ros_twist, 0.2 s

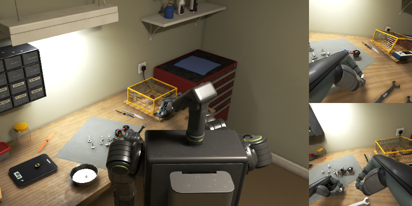R 823 60 1024, -35 60 -72, 87 50 0, 0, tips 17 45 147, 22 59 149, 8 52 81, -12 49 72, -25 48 65. L 751 184 890, 47 -51 -72, -74 -68 0, 0, tips 18 -45 148, 19 -66 150, 8 -53 77, -12 -49 69, -25 -49 63. Camera -845 220 2075, 86 -7 -50, -5 -100 4

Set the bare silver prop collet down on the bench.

right_twist: {linear: {x: 0.000, y: 0.000, z: 0.000}, angular: {x: 0.00, y: 0.00, z: 0.00}}
right_gripper: {position: 0.000}
right_thumb: {thumb_x: 0.000, thumb_y: 0.000, thumb_z: 0.000}
right_index: {index_x: 0.000, index_y: 0.000, index_z: 0.000}
right_middle: {middle_x: 0.000, middle_y: 0.000, middle_z: 0.000}
right_ring: {ring_x: 0.000, ring_y: 0.000, ring_z: 0.000}
right_little: {little_x: 0.000, little_y: 0.000, little_z: 0.000}
left_twist: {linear: {x: -0.022, y: 0.056, z: 0.051}, angular: {x: 0.44, y: 0.43, z: 0.09}}
left_gripper: {position: 0.000}
left_thumb: {thumb_x: 0.000, thumb_y: 0.000, thumb_z: 0.000}
left_index: {index_x: 0.000, index_y: 0.000, index_z: 0.000}
left_middle: {middle_x: 0.000, middle_y: 0.000, middle_z: 0.000}
left_ring: {ring_x: 0.000, ring_y: 0.000, ring_z: 0.000}
left_little: {little_x: 0.000, little_y: 0.000, little_z: 0.000}
